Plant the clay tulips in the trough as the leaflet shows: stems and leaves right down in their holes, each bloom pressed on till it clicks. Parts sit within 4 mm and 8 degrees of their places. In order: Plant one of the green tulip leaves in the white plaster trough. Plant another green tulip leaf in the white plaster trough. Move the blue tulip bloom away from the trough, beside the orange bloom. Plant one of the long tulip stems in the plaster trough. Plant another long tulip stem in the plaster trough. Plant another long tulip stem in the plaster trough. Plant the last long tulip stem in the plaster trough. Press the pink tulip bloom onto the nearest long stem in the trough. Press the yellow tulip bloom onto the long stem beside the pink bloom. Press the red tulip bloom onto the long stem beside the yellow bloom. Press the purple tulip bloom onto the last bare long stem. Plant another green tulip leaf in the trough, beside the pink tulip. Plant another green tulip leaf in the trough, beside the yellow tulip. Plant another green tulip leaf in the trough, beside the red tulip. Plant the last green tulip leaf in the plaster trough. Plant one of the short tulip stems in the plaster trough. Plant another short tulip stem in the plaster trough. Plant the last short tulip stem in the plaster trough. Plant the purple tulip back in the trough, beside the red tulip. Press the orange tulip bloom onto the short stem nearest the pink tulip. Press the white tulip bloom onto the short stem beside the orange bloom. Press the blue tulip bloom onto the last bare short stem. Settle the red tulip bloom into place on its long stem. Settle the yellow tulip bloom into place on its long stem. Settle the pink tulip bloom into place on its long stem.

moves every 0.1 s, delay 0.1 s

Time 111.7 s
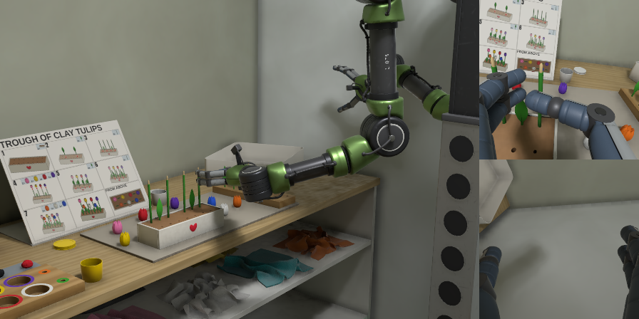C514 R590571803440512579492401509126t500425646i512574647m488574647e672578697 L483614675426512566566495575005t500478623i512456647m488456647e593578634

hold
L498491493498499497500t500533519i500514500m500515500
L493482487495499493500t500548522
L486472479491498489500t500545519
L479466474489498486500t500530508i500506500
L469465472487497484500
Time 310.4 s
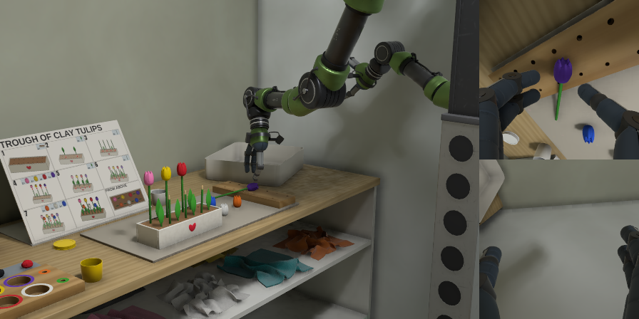C514 R590561803440512579492401509126t500425646i512574647m488574647e672568697 L513630740485598515525518405041t500530645i512471647m488472646e559555674

L500515499
L500521499501500500500
L500522499
L500520499
L500517499
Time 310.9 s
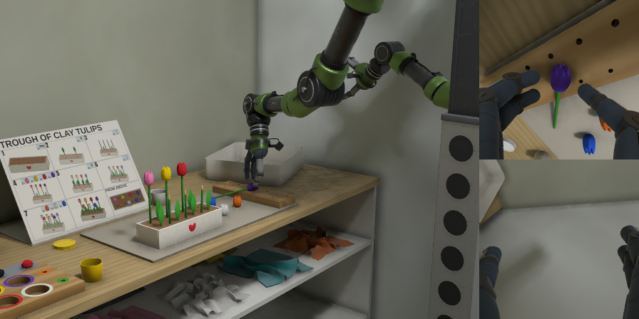C514 R590561803440512579492401509126t500425646i512574647m488574647e672568697 L513637740486598515525519405041t500530645i512471647m488472646e558554676

L500511499
L501505499
hold
hold
hold
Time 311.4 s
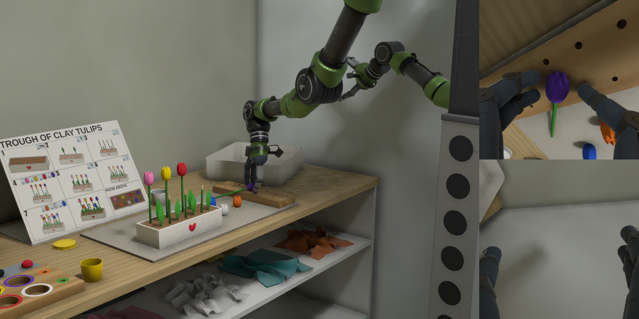C514 R590561803440512579492401509126t500425646i512574647m488574647e672568697 L513641740485598515525519405041t500529645i512471647m488472646e557553677

Lt500496501i500505500m500504501
hold
Lt500496500i500506500m500505500
Lt500494500i500506500m500506500
Lt500494500i500505500m500506500
Li500506500m500505500
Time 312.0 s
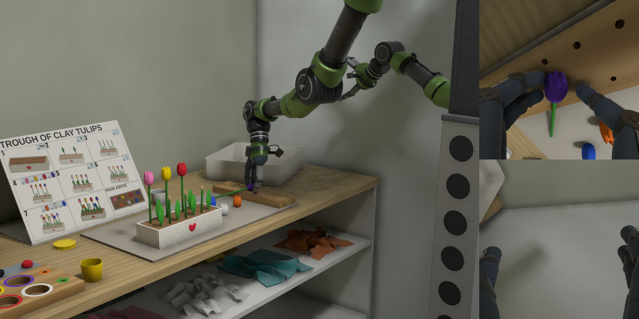C514 R590561803440512579492401509126t500425646i512574647m488574647e672568697 L513641739486598515525518405031t500526646i512478647m488477647e557553677

Lt500494500i500506500m500506500
Lt500494500i500506500m500506500
Lt500494500i500506500m500506500
Lt500493498i500505498m500505498
Lt500481492i500514494m500515494
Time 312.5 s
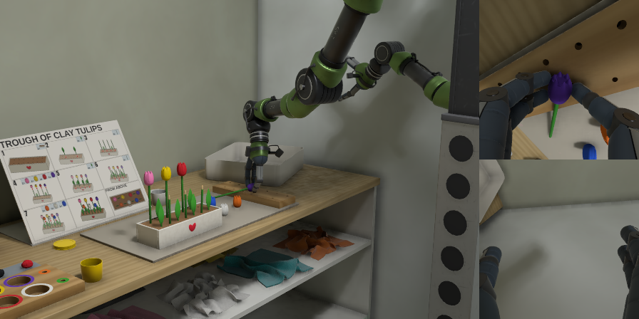C514 R590561803440512579492401509126t500425646i512574647m488574647e672568697 L513641740485598515525519405021t500521647i512483648m488483648e557553677

Lt500470484i500523489m500523489
L500498499t500468481i500525487m500526487
L500495499t500468482i500527487m500527487
L500490499t500470484m500528487
L501484498
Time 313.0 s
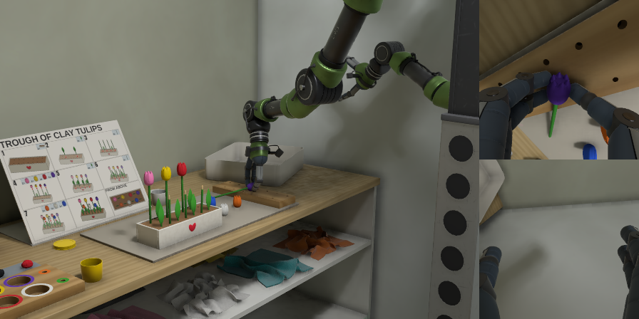C514 R590561803440512579492401509126t500425646i512574647m488574647e672568697 L513641740485598516525519405017t500518644i512484647m488483647e557553677

L501481498
L501480499
L500484500
L500490499
hold
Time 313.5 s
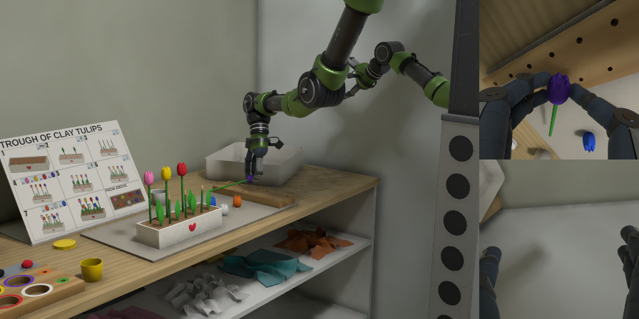C514 R590561803440512579492401509126t500425646i512574647m488574647e672568697 L513633740485598516525519405017t500518644i512484647m488483647e559555674

hold
hold
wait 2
L499496496502497499500
L496493492505493499500
L493489486509489498500
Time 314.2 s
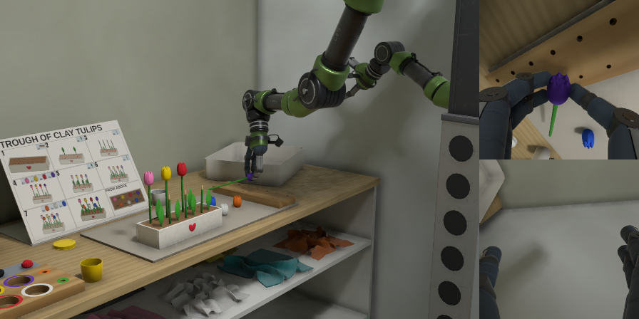C514 R590561803440512579492401509126t500425646i512574647m488574647e672568697 L513632739486598516527520406017t500518644i512484647m488483647e559555674

L491486483512486497500
L490484480514484496500
L489483480515483496500
L490482479515483496500t500471485m500529486
L490482480514483496500
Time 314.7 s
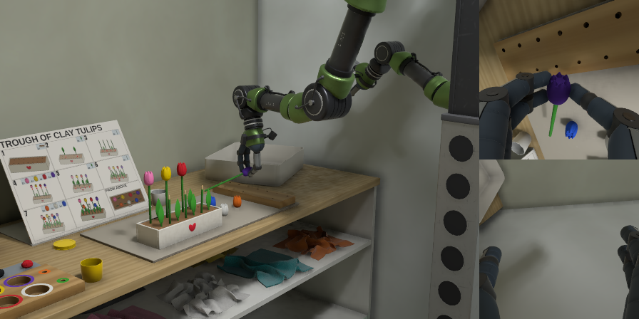C514 R590561803440512579492401509126t500425646i512574647m488574647e672568697 L508626732485594531548535419017t500518644i512484647m488483647e561561662

L490482480514483496500
L489483480514483496500
L489483479515483496500
L490483480515483496500
L490483480515483496500
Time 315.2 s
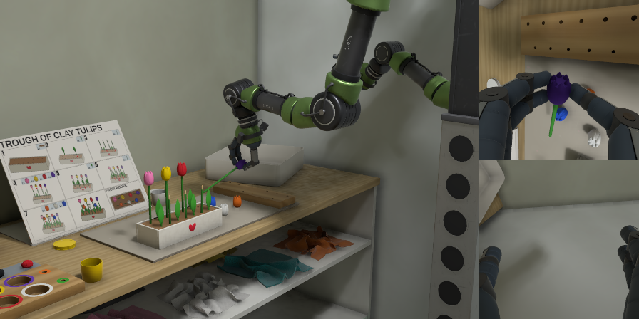C514 R590561803440512579492401509126t500425646i512574647m488574647e672568697 L503617723480585548570547447017t500518644i512484647m488483647e566566648

L490483480514483496500
L490483480514483496500
L490483481515483496500
L490483481515483496500
L490483480515483496500
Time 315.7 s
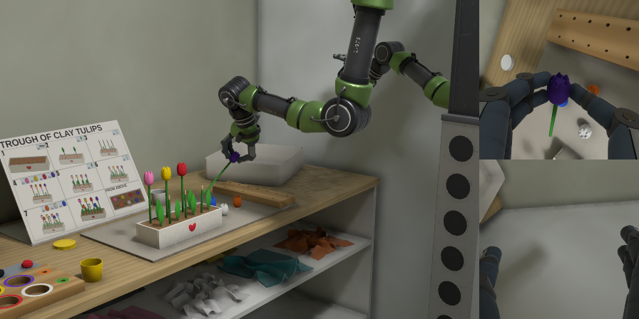C514 R590561803440512579492401509126t500425646i512574647m488574647e672568697 L498610715471575559584550477017t500518644i512484647m488483647e572567639

L490483480514483496500
L491483480514483497500
L491484481515483497500
L491483481515483496500
L490483481515483496500
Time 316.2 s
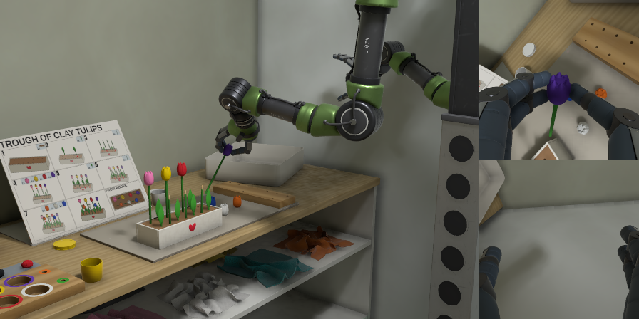C514 R590561803440512579492401509126t500425646i512574647m488574647e672568697 L493602707459563566588546511017t500518644i512484647m488483647e579568634

L491484481514483496500
L491487483514483497500
L492489484515483496500t500472486i500528486m500529485
L492490484515483496500
L491490481515482496500
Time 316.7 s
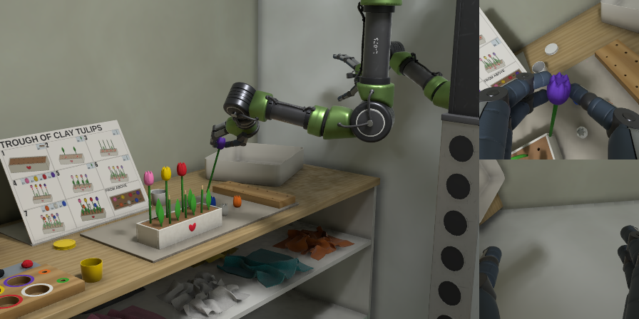C514 R590561803440512579492401509126t500425646i512574647m488574647e672568697 L489596700446552566584535542017t500518644i512484647m488483647e587568631

L489490478514482497500
L487491474514483497500
L486494474515483497500
L486497474515483496500
L486499475515482496500
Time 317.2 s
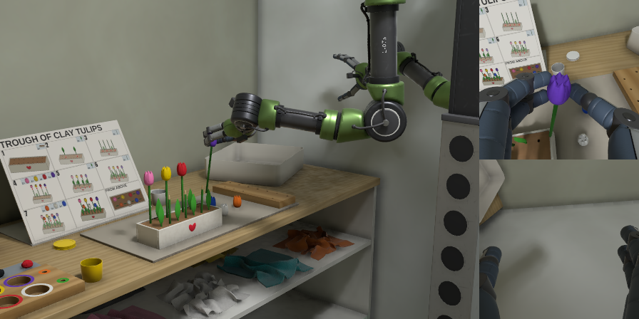C514 R590561803440512579492401509126t500425646i512574647m488574647e672568697 L482593689432542560571518568017t500518644i512484647m488483647e593568631

L487500476514483496500
L489501480514483497500
L491501483513484497500
L492504485510488498500
L492507485506492499500
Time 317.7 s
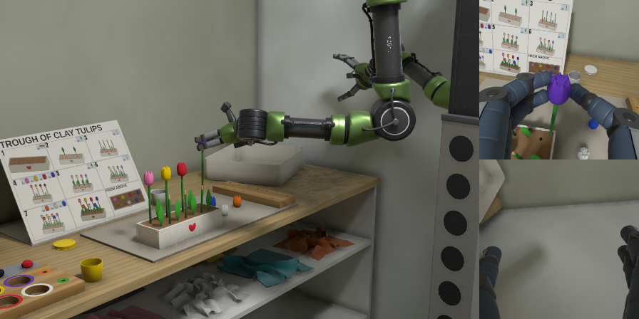C514 R590561803440512579492401509126t500425646i512574647m488574647e672568697 L477594681421535550553499585017t500518644i512484647m488483647e598567631

L492512486
L492514488
L495511492
hold
hold
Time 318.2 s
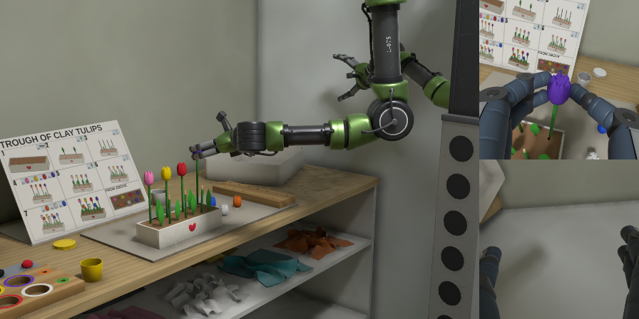C514 R590561803440512579492401509126t500425646i512574647m488574647e672568697 L474598676419534548550497586017t500518644i512484647m488483647e595567632

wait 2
L501500498500500499500
L501502497
L501503497
L501503498
L501503499
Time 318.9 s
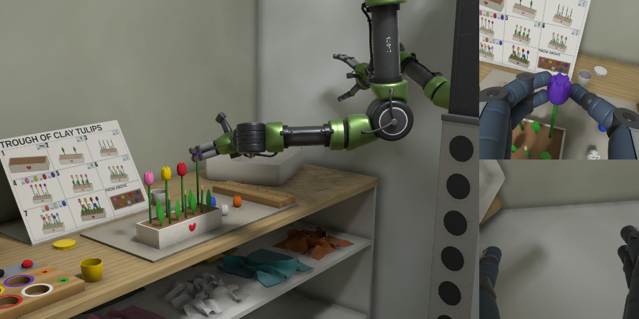C514 R590561803440512579492401509126t500425646i512574647m488574647e672568697 L474599676420535548550496586017t500518644i512484647m488483647e595567632

L501503500
L501503500
L501504499
hold
hold
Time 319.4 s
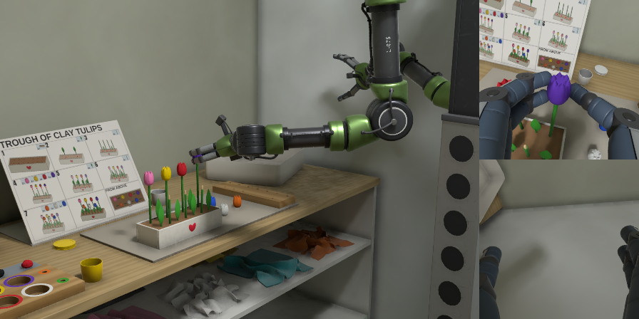C514 R590561803440512579492401509126t500425646i512574647m488574647e672568697 L474601676420535548550496586017t500518644i512484647m488483647e595567632

hold
hold
L501501500
L501504500
L501507500
L501509499
